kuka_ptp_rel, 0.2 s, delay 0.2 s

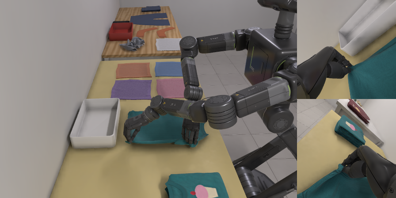R joints 84 12 -113 98 58 -23 26, 369 140 48, 3 14 -99, 18 97 15, 0, tips 15 41 124, 22 53 126, 3 53 125, -13 48 122, -28 49 110. L joints 81 20 -104 70 34 -53 77, 660 116 59, 19 11 -98, -98 0 -19, 0, tips 14 -41 125, 23 -54 127, 3 -48 125, -13 -47 122, -27 -49 109. Torso joints 301. Base. Camera 575 998 823, 0 -85 -53, -100 2 -3

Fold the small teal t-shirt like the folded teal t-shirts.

R: PTP_REL {A1 -1.80, A2 4.73, A3 1.79, A4 2.77, A5 -2.75, A6 3.65, A7 -0.44}
L: PTP_REL {A1 0.83, A2 -3.06, A3 -0.55, A4 -1.24, A5 -0.56, A6 -4.26, A7 -0.42}
